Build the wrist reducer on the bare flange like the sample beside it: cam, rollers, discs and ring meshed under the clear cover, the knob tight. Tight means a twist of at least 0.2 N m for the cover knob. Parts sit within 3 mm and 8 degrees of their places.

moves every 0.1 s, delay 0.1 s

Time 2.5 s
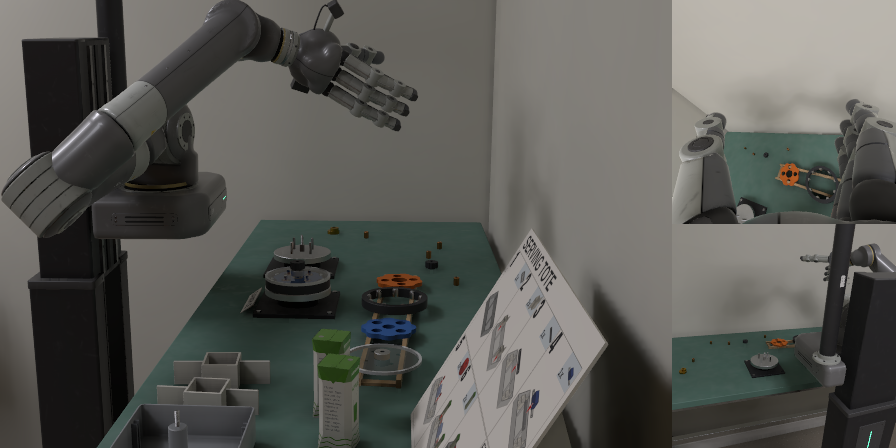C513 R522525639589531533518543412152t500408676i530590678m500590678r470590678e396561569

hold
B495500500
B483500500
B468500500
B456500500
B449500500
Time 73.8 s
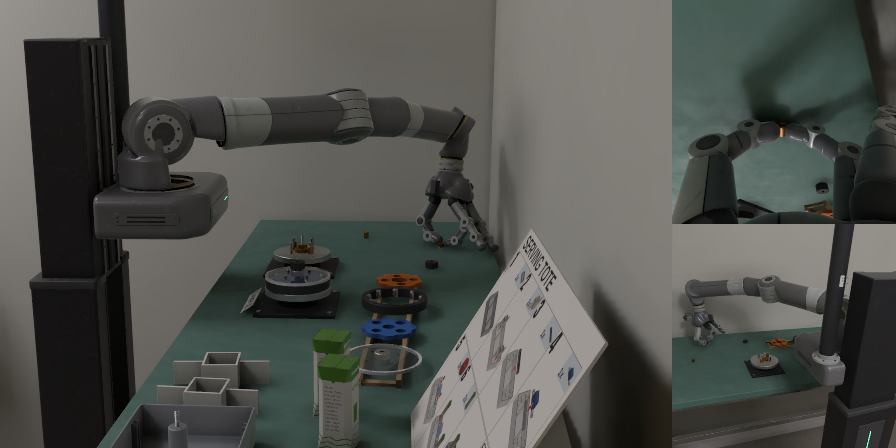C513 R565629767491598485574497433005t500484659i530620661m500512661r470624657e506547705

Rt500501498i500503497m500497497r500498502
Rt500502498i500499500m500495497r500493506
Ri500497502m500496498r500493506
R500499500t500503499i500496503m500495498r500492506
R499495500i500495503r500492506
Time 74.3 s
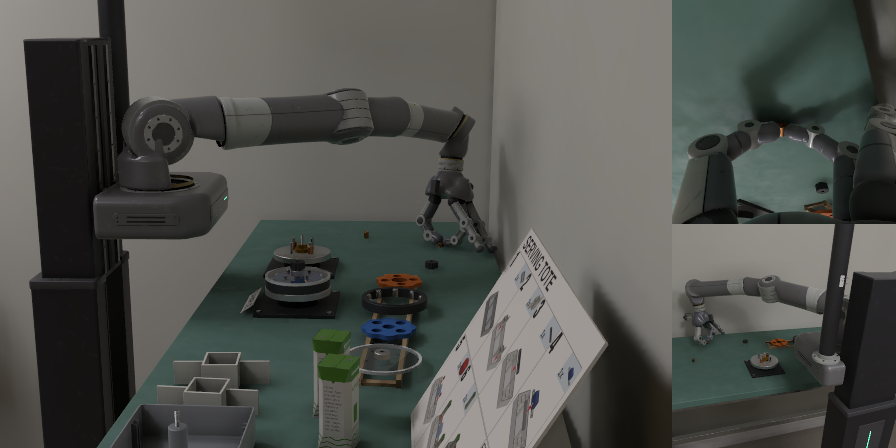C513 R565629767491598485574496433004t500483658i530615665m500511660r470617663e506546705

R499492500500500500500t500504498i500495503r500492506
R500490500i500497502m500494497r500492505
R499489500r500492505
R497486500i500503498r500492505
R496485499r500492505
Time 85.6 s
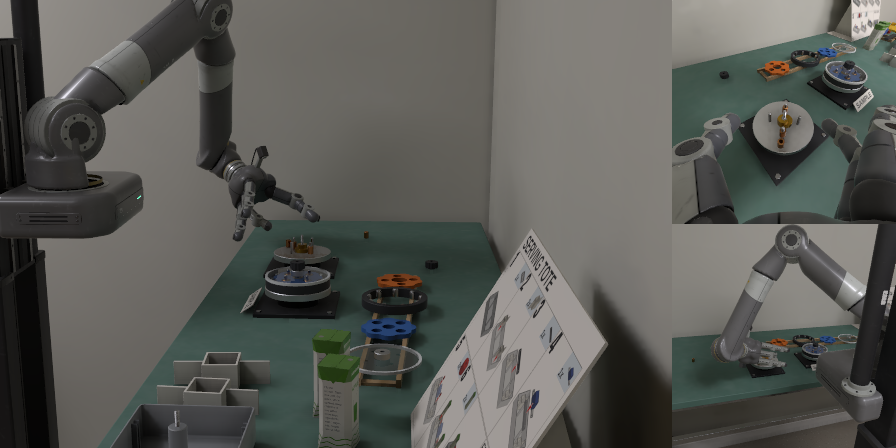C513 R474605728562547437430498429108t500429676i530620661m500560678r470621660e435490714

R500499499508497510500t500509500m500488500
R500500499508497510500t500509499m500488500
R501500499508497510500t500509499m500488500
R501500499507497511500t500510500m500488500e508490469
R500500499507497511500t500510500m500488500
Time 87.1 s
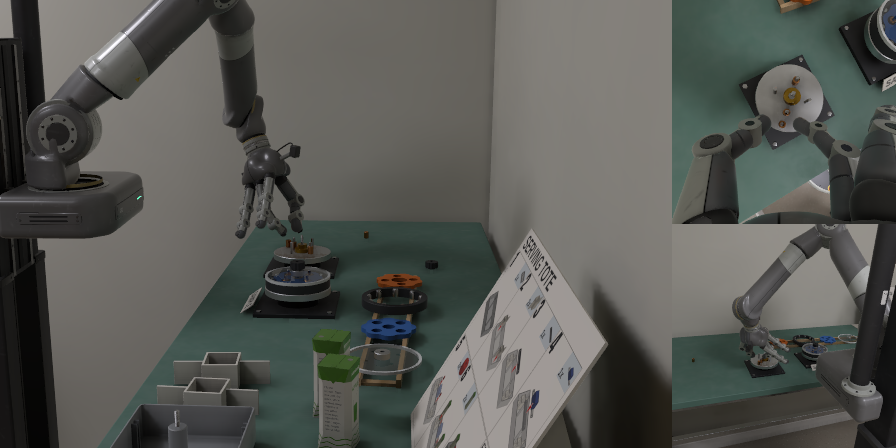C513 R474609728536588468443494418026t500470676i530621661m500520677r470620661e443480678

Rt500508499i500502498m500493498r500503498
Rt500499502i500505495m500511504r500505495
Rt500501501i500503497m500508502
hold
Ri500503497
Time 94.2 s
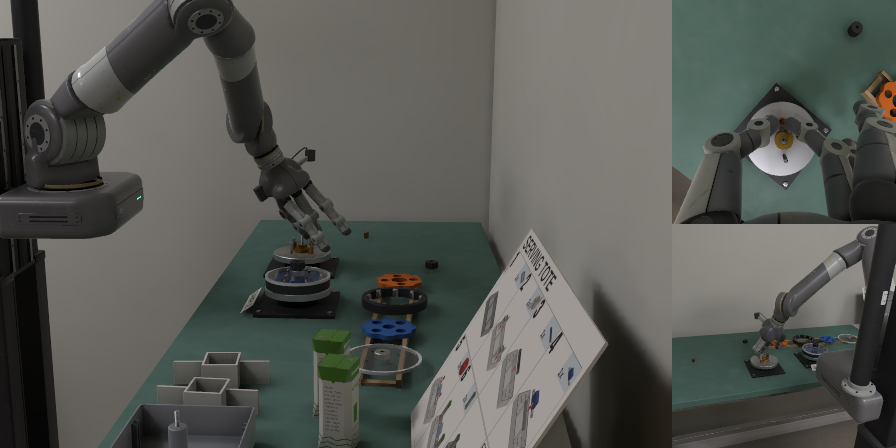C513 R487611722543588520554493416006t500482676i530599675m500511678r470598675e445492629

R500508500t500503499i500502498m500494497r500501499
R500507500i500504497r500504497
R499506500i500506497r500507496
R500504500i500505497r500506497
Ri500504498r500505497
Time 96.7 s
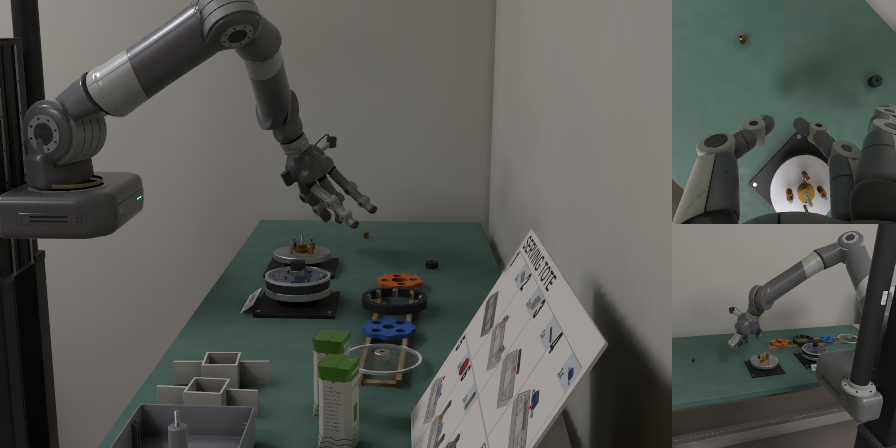C513 R501607751541588524562493422025t500475676i530621661m500523678r470624657e457498649

R522508545501496500500i500504496e518525532
R523510545501496499500e517527533
R522511545500496499500e515528534
R522512544500496499500e512529534
R520512540501496499500
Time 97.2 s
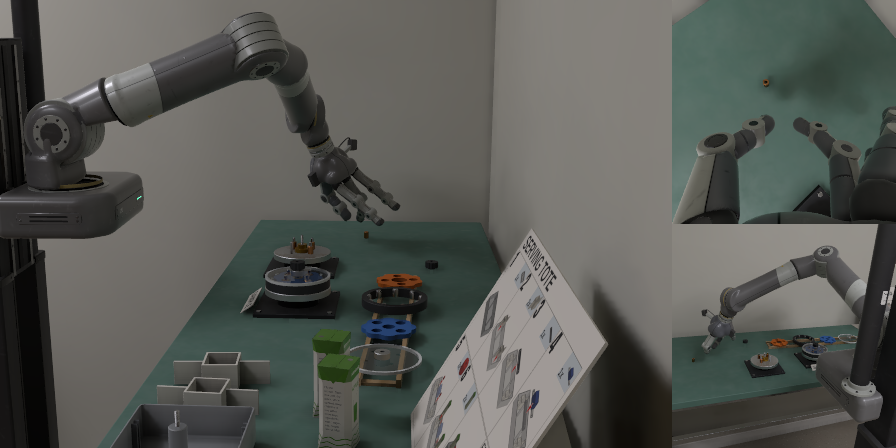C513 R513612776538589526568493427025t500475676i530624657m500523678r470625657e466514668

R518512535501497499500
R514511527501498499500
R509511518501498499500
R505508508
R503505502
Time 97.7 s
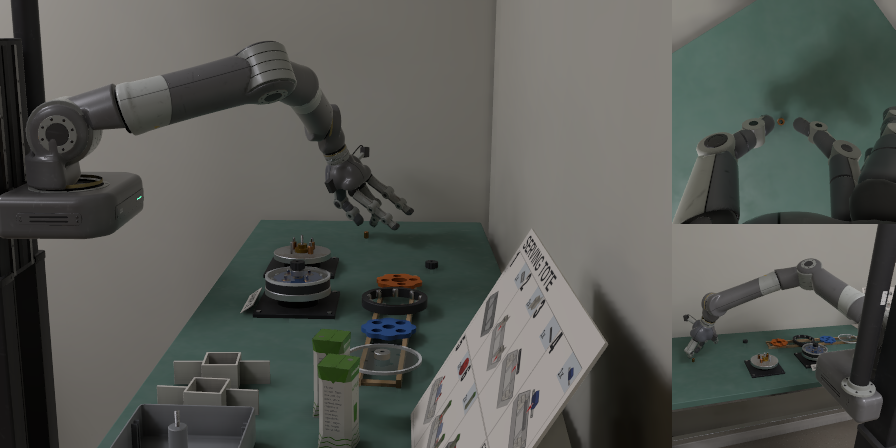C513 R519619789537588528571493430025t500475676i530624657m500523678r470625657e468524680

R500503500
hold
R500501499
hold
hold
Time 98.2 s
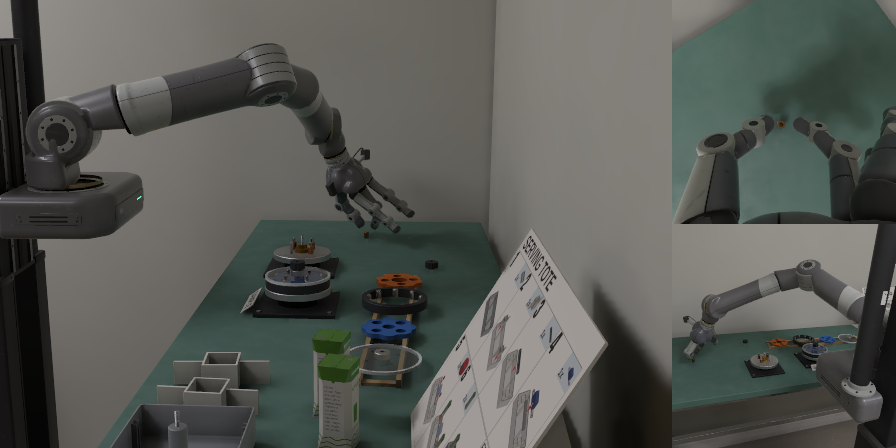C513 R520620789538588529571493430025t500475676i530624657m500523678r470625657e468524680

hold
R499502500
R498504500
R498507500
R499508500
R500508500
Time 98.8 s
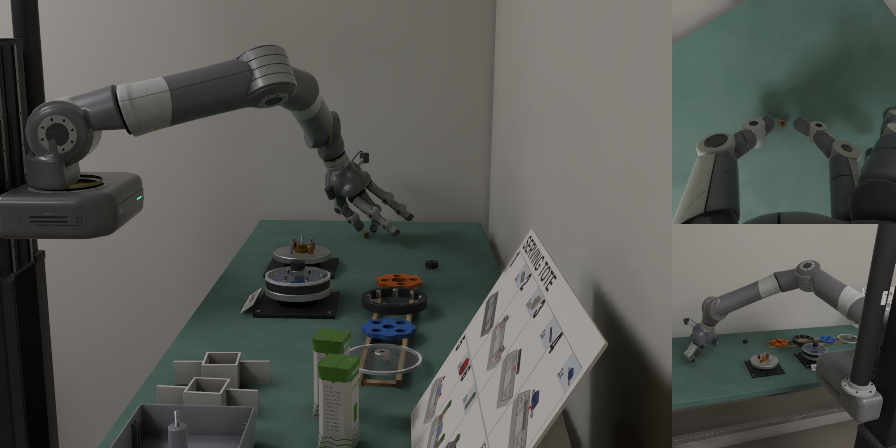C513 R519623789537588529571493430025t500475676i530624657m500523678r470625657e468526681

R501506500
R500504500
R500502500
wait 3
Rt500505500m500495500
hold
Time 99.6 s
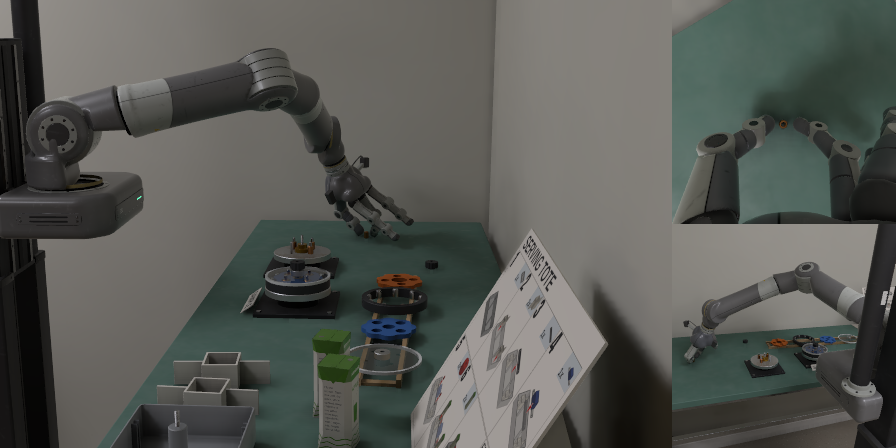C513 R519624789538588529571493430024t500475676i530624657m500523678r470625657e468527681

Rt500505500m500495500
Rt500505500m500495500
Rt500505500m500495500
Rt500505500m500495500
Rt500505500m500495500
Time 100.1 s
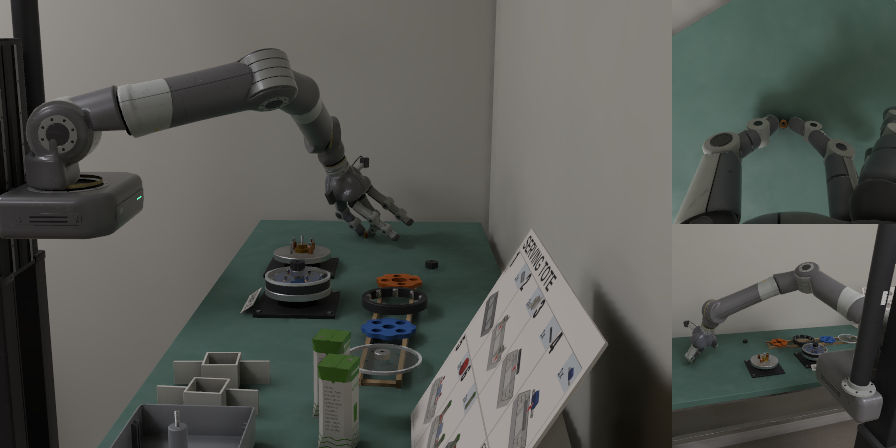C513 R519625789538588529571493430010t500482676i530624657m500515678r470625657e468527681

Rt500502499m500496498
Rt500504498i500496504m500492496r500496503
Rt500506497i500493506m500490495r500493506
R500497499t500504498i500493506m500494498r500492506e501502497
R499491498t500503499i500492506m500496499r500493505
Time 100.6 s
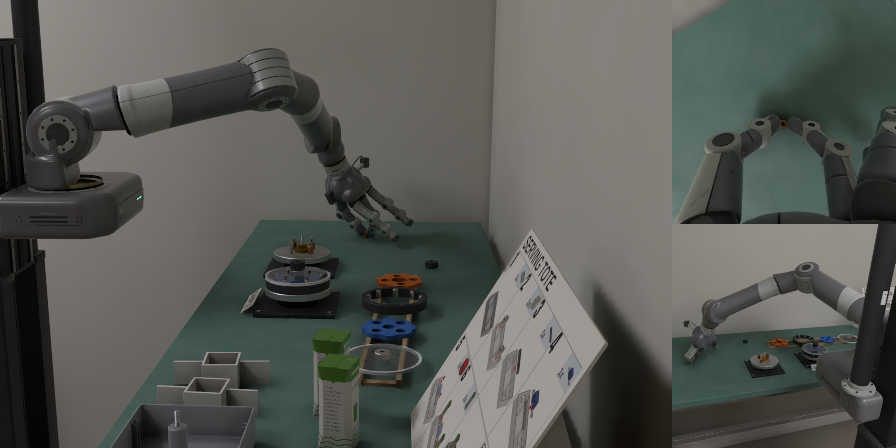C513 R519624789538588529571493430007t500483676i530620661m500513678r470620661e468527680

R496485493i500492506r500493505
R490481484500499501500i500493505
R485480473500498501500i500495503r500496503
R481481464500497500500i500497502m500495498r500496503
R477483459500497500500t500504498i500496502m500494497r500495503e493476457
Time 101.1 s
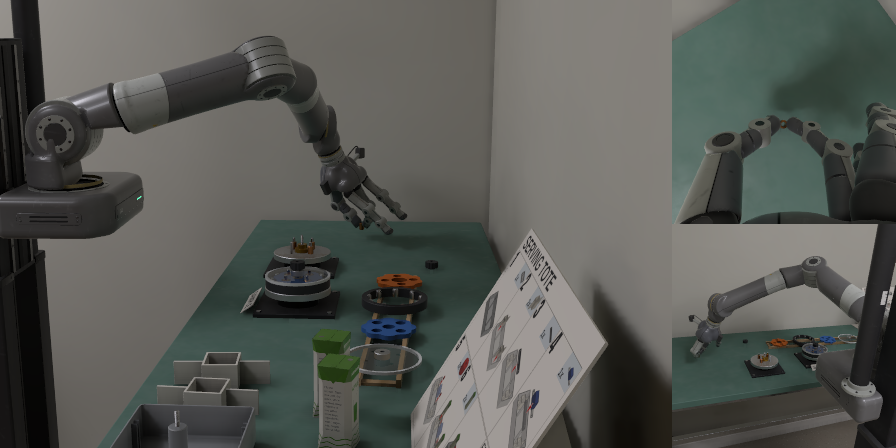C513 R514616780537588530572493431007t500483676i530610668m500514678r470611667e467516668

R476484457500497501500t500505498i500494503m500492497r500494504
R476486456500497501500t500506498i500493504m500492497r500493504
R475488456500497501500t500507497i500492505m500491496r500493504e484478457
R475489456499497501500i500492504m500489496r500492504e482481457
R475490455499497501500r500493504e479482457
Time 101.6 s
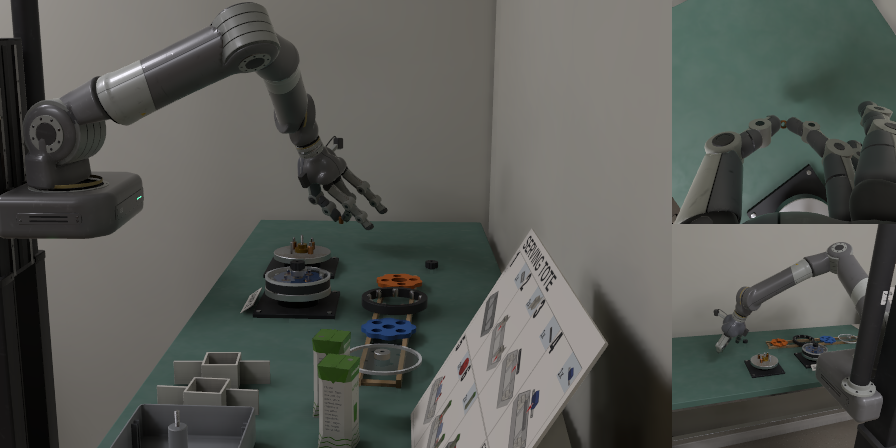C513 R500608756535588533576493435006t500484676i530601674m500513678r470602672e459503644

R475490455500497501500r500495503e476483457
R475491455500497501500i500498501r500497502e474485457
R475493455499496501500e472488458
R475495455499496501500e469490458
R476497457500497501500e468493459
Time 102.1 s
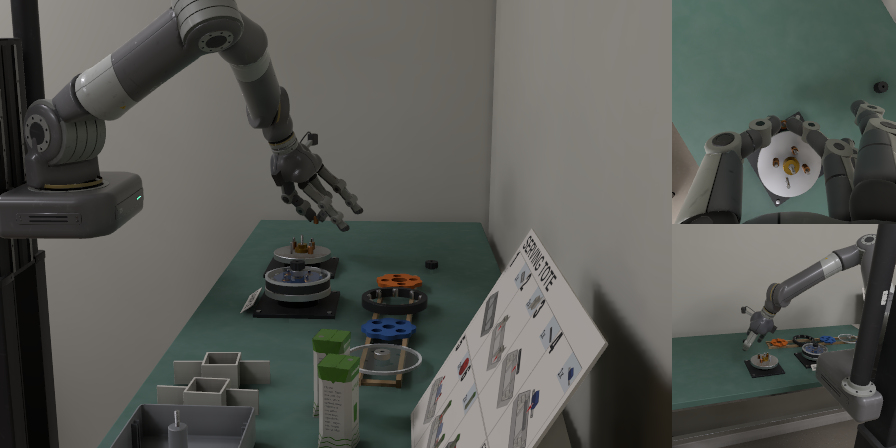C513 R487603731533588534580493440006t500484675i530595676m500513678r470596676e443495620

R477500460500497500500e469497463
R482504468e475501470
R487508478500499501500
R493510487t500505498m500491496r500499500
R497508495t500503499i500501499m500495498r500501499
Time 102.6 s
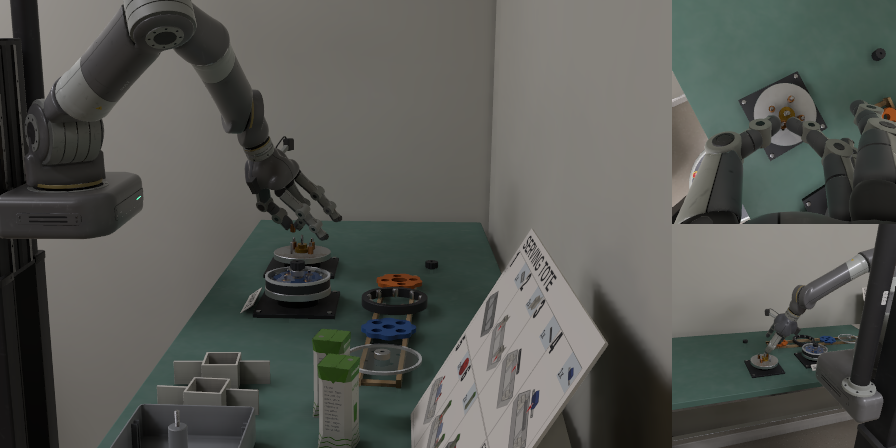C513 R477604714532588536582493443006t500484675i530595676m500513678r470595676e432496605

R500505499t500502499i500506497m500496498r500505497
R500503500i500508496r500508496
Ri500509496r500508496
Ri500506497r500507497
hold
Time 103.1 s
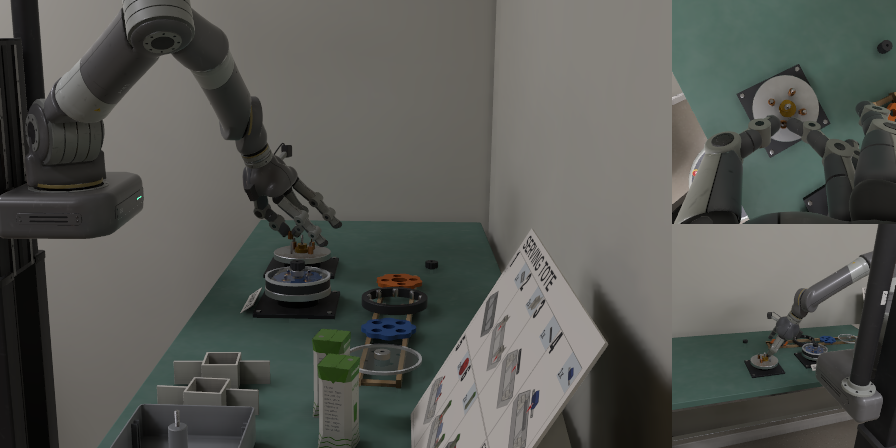C513 R476606713531588536582493443007t500483675i530604672m500514678r470603672e432497605

Ri500502498r500502499
hold
hold
R501502500
R502504500
R502503500500499500500
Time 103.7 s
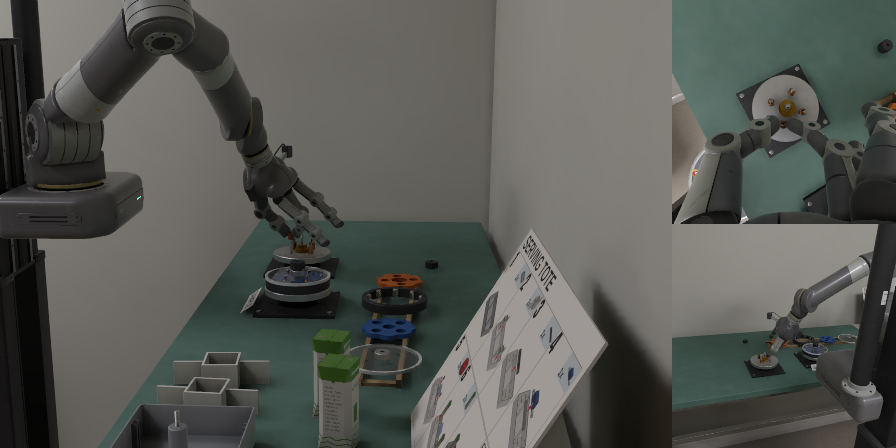C513 R477607713531588535582494443007t500483675i530606670m500514678r470606671e433497605

R501501500
R500502500
R499504500
R499506500
R499508500
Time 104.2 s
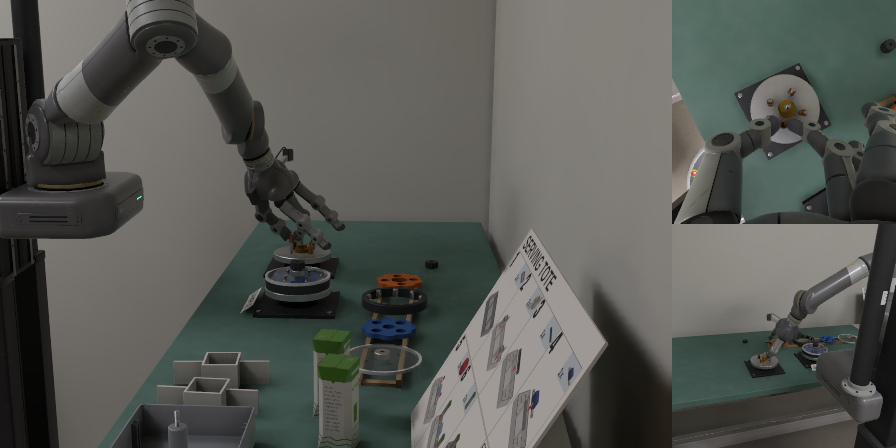C513 R477609713531588536583494444007t500483675i530606670m500514678r470606671e434499605

R499508500e505507499
R499508500e506509499
R500507500e505508499
R500507500e504507499
R500506500
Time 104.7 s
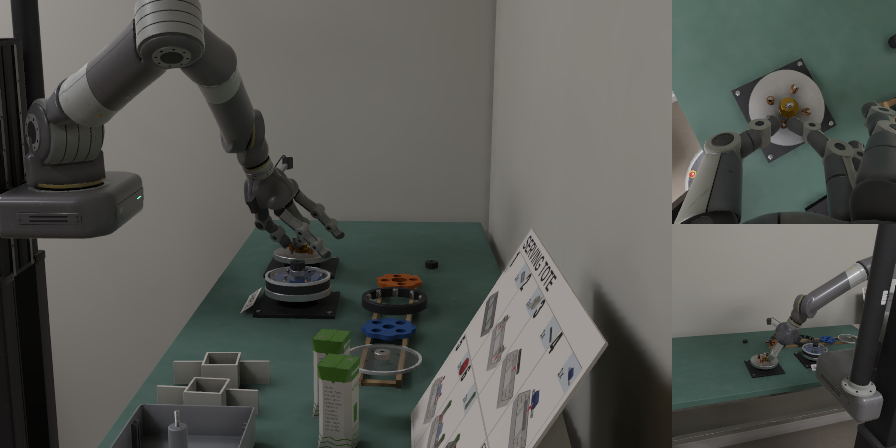C513 R477614713531588536583493444007t500483675i530606670m500514678r470606671e437503605

R500503500
R500501500
hold
hold
R500501500i500501500m500497499r500501499
Rt500501500i500501500m500499500r500501500
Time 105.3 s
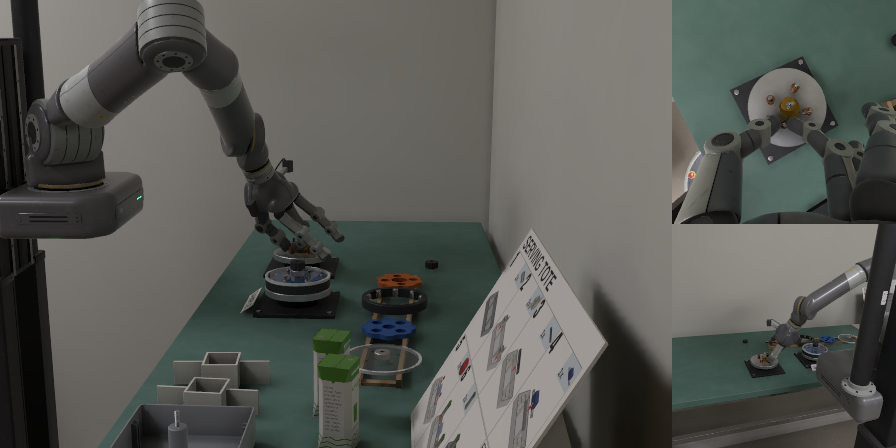C513 R477615713531588536583493444007t500483675i530607670m500514678r470606671e438504605

Rt500499500i500499500m500501500r500500501
R500500500t500497500i500499500m500502500r500499501
R500493500t500496500m500503500
R501484500500501500500t500495500m500504500r500499500
R506475499500505500500t500488500i500509495m500512500r500509494e487480503
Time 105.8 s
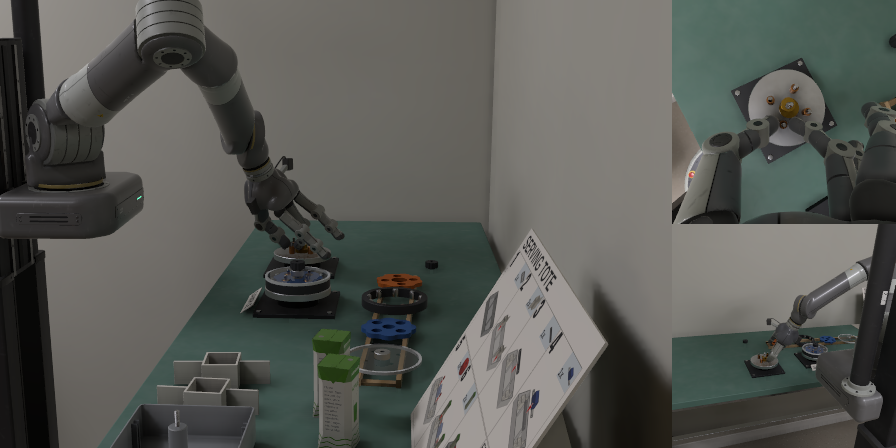C513 R477611713531588535582493444014t500480675i530606670m500518678r470606671e435500605

R511470498501509499500t500481500i500511493m500519500r500512491e485478504
R513474495502513499500t500475500i500511492m500525500r500512491e485478506
R513481493502516499500t500472500i500510492m500527500r500510492e489480509
R513487492502518499500t500473500m500525500r500508494e493483511
R514491492501519498500i500505496m500517500e497485513
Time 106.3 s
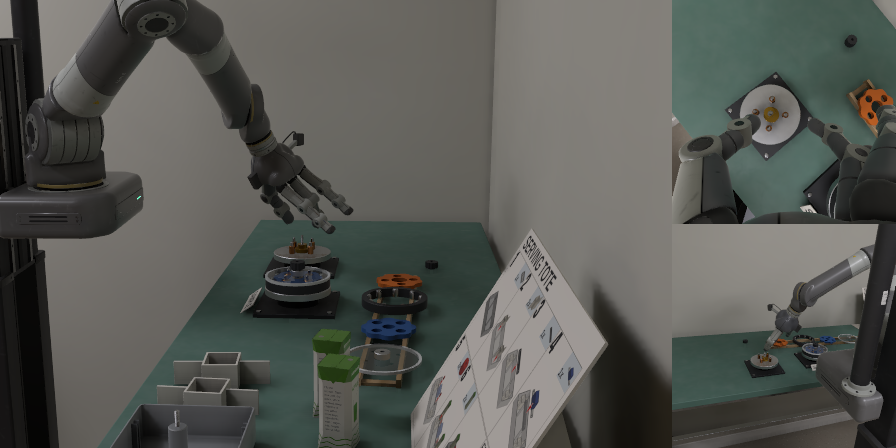C513 R484599710541587528564494424081t500447676i530622659m500552678r470623659e429489609

R513494492501519498500t500490500r500502498
R513496492502519498500
R513498492501518498500
R513499492501518498500r500503497e506491519
R513500492501519497500e508493519
